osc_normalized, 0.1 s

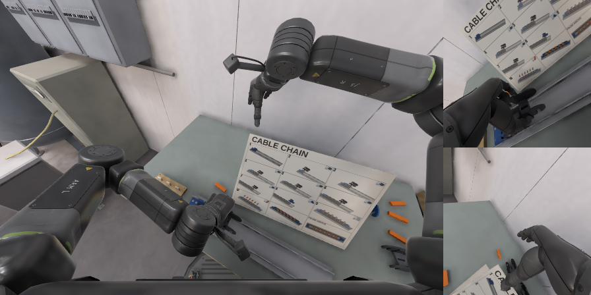R 478 -106 345, 0 0 -100, 100 0 0, 96, tips 15 -12 123, 21 106 124, 4 106 125, -13 107 122, -28 104 102. L 232 -10 92, -1 -1 -100, -87 49 1, 33, tips 14 -14 124, 15 -80 126, 6 -45 63, -10 -43 56, -22 -42 51. Base. Head 0 48. Camera 71 -1 624, 67 0 -74, 0 -100 0

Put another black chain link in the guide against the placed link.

[0.000, 0.000, 0.000, 0.000, 0.000, 0.000, -1.00, 0.000, 0.000, 0.000, 0.000, 0.000, 0.000, 0.000, 0.000, 0.000, 0.000, 0.000, 0.000, 0.000, 0.000, 0.000, 0.006, 0.000, -0.026, -0.041, 0.001, 0.028, 0.62, 0.000, 0.000, 0.000, 0.000, 0.000, 0.000, 0.000, 0.000, 0.000, 0.000, 0.000, 0.000, 0.000, 0.000, 0.000, 0.000, 0.000, 0.000, 0.000, 0.000]
